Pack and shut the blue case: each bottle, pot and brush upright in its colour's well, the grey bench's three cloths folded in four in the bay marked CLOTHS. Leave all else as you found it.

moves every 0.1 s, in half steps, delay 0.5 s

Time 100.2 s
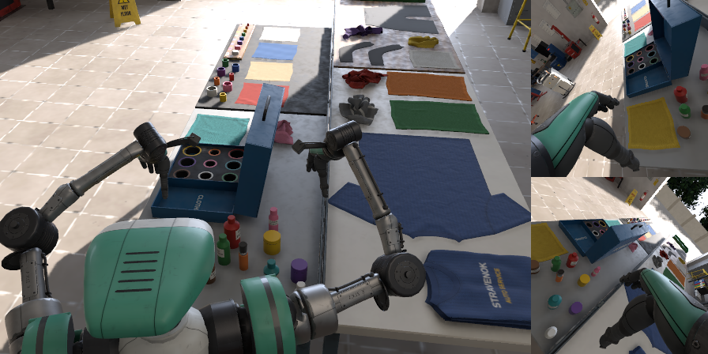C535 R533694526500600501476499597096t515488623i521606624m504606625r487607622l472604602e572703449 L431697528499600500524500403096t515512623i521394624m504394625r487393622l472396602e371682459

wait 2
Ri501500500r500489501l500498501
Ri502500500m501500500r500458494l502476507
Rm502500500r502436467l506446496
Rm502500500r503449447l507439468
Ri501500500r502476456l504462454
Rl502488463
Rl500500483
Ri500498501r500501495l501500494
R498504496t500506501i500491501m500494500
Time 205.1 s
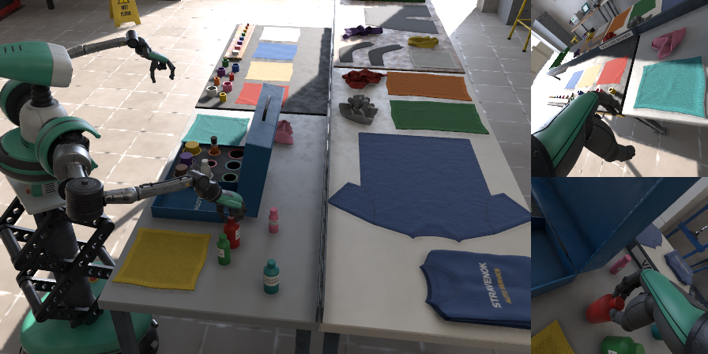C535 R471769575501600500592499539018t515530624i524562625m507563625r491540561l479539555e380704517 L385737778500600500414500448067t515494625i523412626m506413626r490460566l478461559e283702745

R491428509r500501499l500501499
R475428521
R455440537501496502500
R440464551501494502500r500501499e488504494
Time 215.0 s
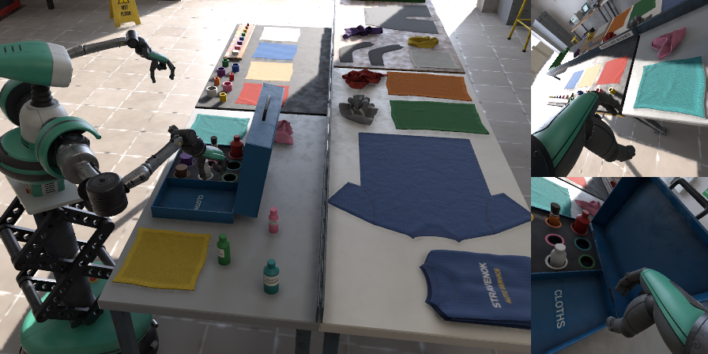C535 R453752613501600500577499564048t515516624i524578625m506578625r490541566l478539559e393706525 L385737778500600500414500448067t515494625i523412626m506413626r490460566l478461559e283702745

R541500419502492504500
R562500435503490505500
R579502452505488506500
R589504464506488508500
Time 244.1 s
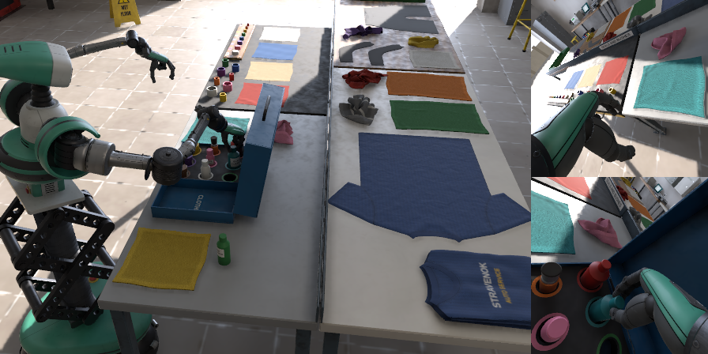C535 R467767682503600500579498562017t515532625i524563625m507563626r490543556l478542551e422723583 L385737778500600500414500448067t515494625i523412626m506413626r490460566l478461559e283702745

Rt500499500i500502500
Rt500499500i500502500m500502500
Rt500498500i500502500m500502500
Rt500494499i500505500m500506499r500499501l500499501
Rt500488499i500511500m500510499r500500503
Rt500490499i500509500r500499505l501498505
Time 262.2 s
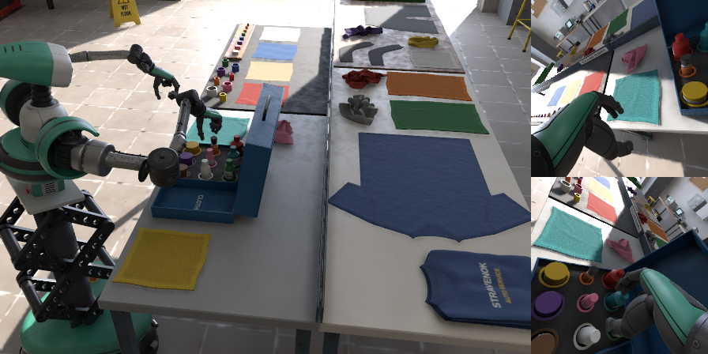C535 R444747676500600500561500579052t515514624i523580625m506580625r490540566l479539559e422716572 L393742747499600500407499462052t515486625i523419626m506420625r490460566l479461560e287703745

B475484446
R498498496 B471482438
B468481431
B466480426
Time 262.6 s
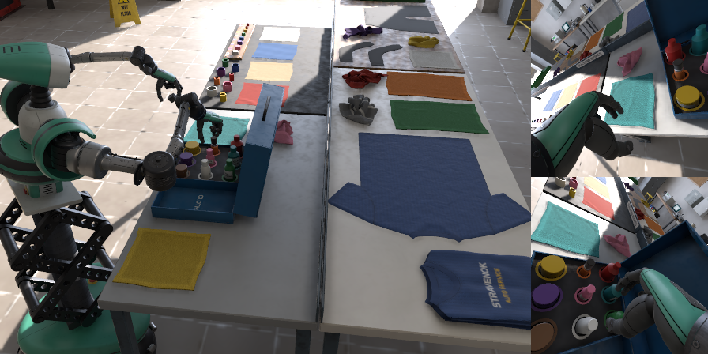C535 R446747667500600500565500576052t515514624i523580625m506580625r490540566l479539559e420716566 L398743740499600500406499466052t515486625i523419626m506420625r490460566l479461560e290703743

B465480422
B464479421
B464479421
B465479424
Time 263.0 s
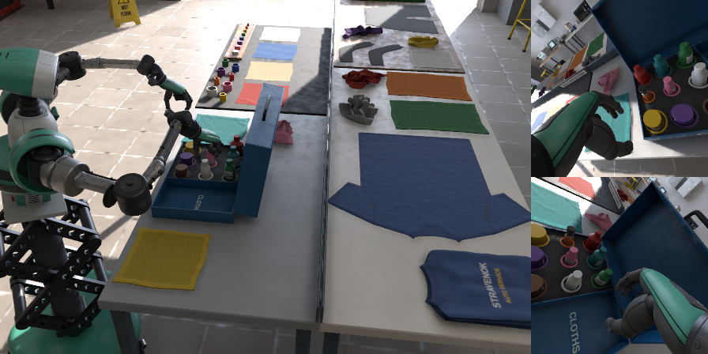C535 R447747630500600500577500564052t515514624i523580625m506580625r490540566l479539559e405716538 L412742710499600500402499483052t515486625i523419626m506420625r490460566l479461560e304703733

B466480428
B469482434
B473484441
B477486449
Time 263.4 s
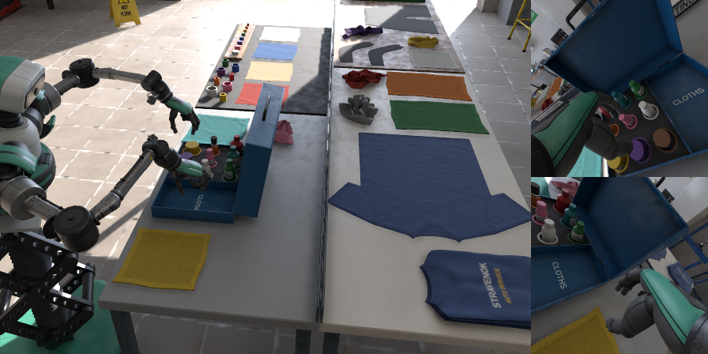C535 R438747581500600500589500545052t515514624i523580625m506580625r490540566l479539559e377716502 L422742667499600500400499506052t515486625i523419626m506420625r490460566l479461560e323703715

B482488459
B487491470
B492495482
B497498492
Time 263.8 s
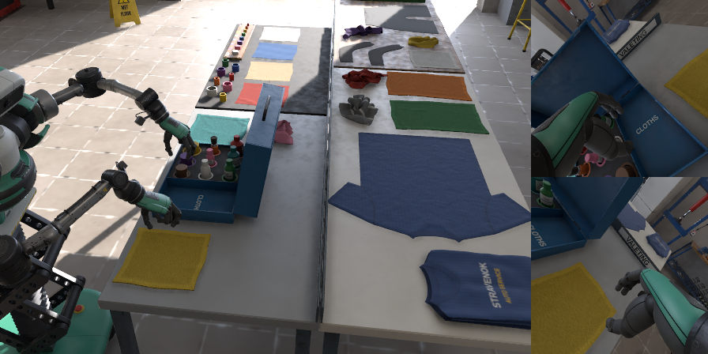C535 R419747540500600500597499525052t515514624i523580625m506580625r490540566l479539559e342716474 L422742627500600501404500527052t515486625i523419626m506420625r490460566l479461560e336703694

hold
hold
hold
hold
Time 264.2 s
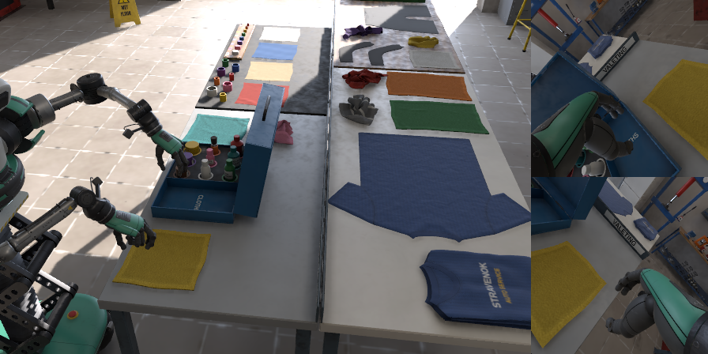C535 R406747520501600500599499514052t515514624i523580625m506580625r490540566l479539559e320716462 L419742606500600501407500537052t515486625i523419626m506420625r490460566l479461560e342703680

hold
hold
hold
hold
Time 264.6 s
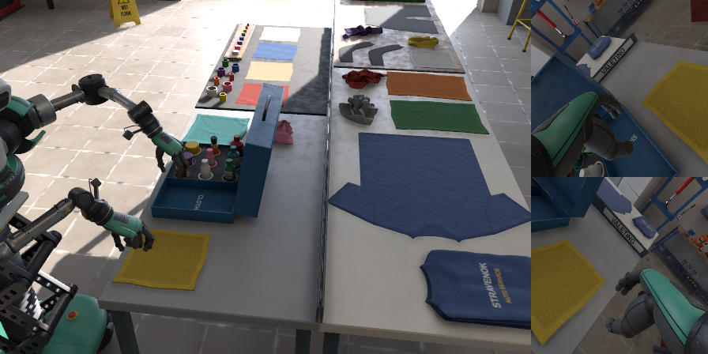C535 R406747519500600500599500513052t515514624i523580625m506580625r490540566l479539559e317716461 L420742606500600501407499538052t515486625i523419626m506420625r490460566l479461560e342703679

hold
hold
L498500496496500502500
L494502487491496504500
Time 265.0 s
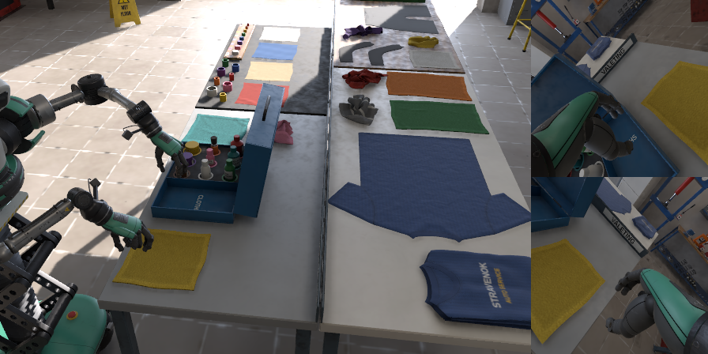C535 R406747519500600500599500513052t515514624i523580625m506580625r490540566l479539559e317716461 L420742605500600501407500538052t515486625i523419626m506420625r490460566l479461560e342703679

L489504477482494509500
L483504464474492515500
L478502453466486521500e500500500
L474500441457482525500e500500500
L470494432449478533500e502508499
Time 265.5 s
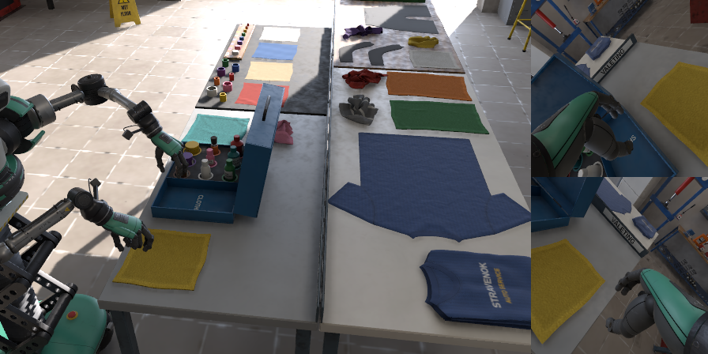C535 R406747519500600500599500513052t515514624i523580625m506580625r490540566l479539559e317716461 L419742605499600499407499538052t515486625i523419626m506420625r490460566l479461560e342703679

L468486427442474541500e502514499
L468478424435470549500e502516499
L471466425430464558500e502516499
L477458429427460570500e505516496
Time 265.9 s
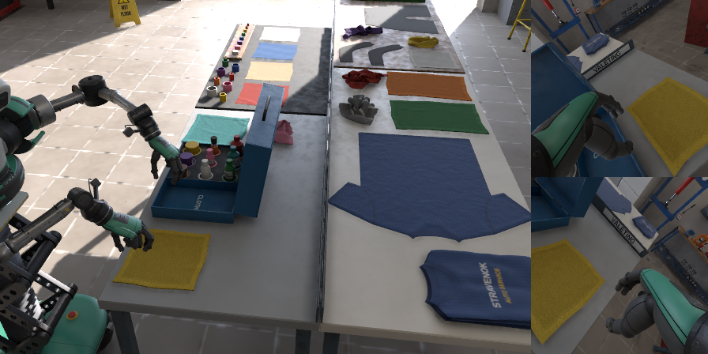C535 R406747519500600500599500513052t515514624i523580625m506580625r490540566l479539559e317716461 L415743595488597477405495530052t515486625i523419626m506420625r490460566l479461560e342704679

L485448436424458578500e503518496
L498442445424454587500e503518496
L512440461423452599500e500520500
L528446476421452608500e503522496
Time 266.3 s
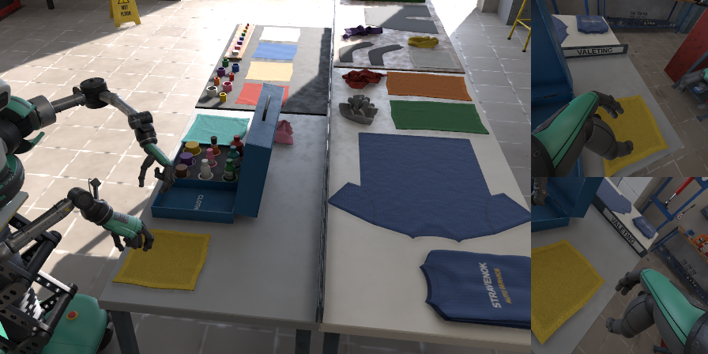C535 R406747519500600500599500513052t515514624i523580625m506580625r490540566l479539559e317716461 L407739578469569435405474517052t515486625i523419626m506420625r490460566l479461560e343706678

L543456493422452615500e501524497
L556474507421452622500e501524497
L562494519420454626500
L567516530420454631500
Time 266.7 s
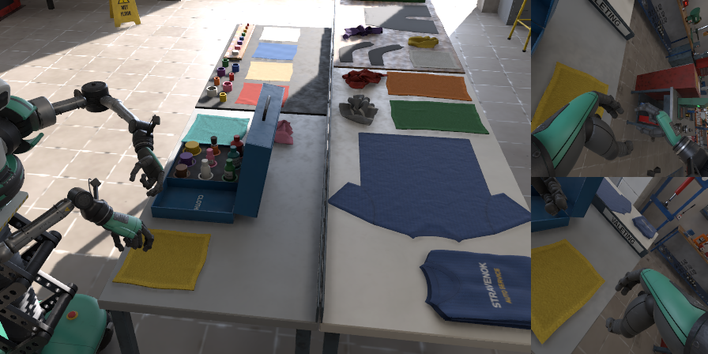C535 R406747519500600500599500513052t515514624i523580625m506580625r490540566l479539559e317716461 L406723562479494402438424518052t515486625i523419626m506420625r490460566l479461560e344711678

L566532537420454631500
L560544538419454629500
L550550536420454624500
L538554533422454621500
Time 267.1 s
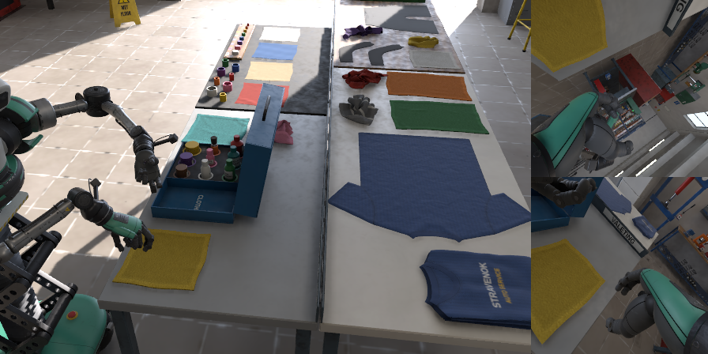C535 R406747519500600500599500513052t515514624i523580625m506580625r490540566l479539559e318716461 L418715563534451420495414551052t515486625i523419626m506420625r490460566l479461560e344714677

L522560527425454617500
L508562521427454612500
L493562512433452607500e506508490
L482558509442452603500e510496489
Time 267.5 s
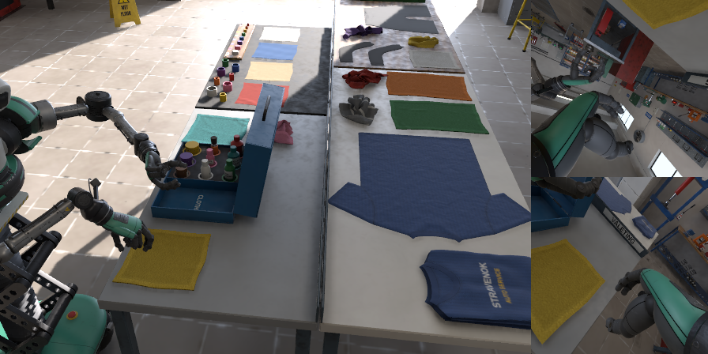C535 R406747519500600500599500513052t515514624i523580625m506580625r490540566l479539559e318716461 L434723572592483466530474592052t515486625i523419626m506420625r490460566l479461560e344719676

L472548507456450594500e512482488
L470532507472452580500e515476484
L470518512486458564500e515470484
L473508517497462550500e514466487
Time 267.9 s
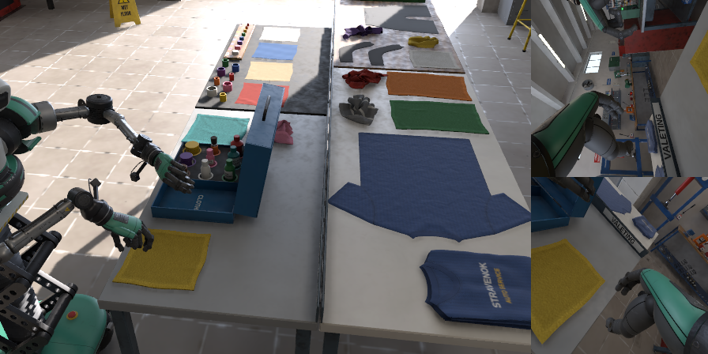C535 R406747519500600500599500513052t515514624i523580625m506580625r490540566l479539559e318716461 L438739578584554488489539592052t515486625i523419626m506420625r490460566l479461560e345721674

L474500519504466540500e512466488
L475498518506472535500e511468486
L479494517505476529500e506470490
L481494516506480522500e506476490
